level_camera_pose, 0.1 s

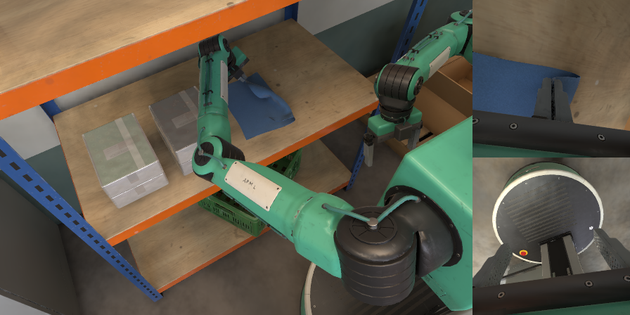R 342 724 512, 14 97 -21, 95 -7 31, 110. L -36 782 899, 35 85 39, 74 -50 44, 2. Camera 1412, -6 81 58, 100 7 0
R585681378514597479595493531110 L491696475535585539574450544002

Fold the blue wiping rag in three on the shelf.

L491695475535585539574449544030
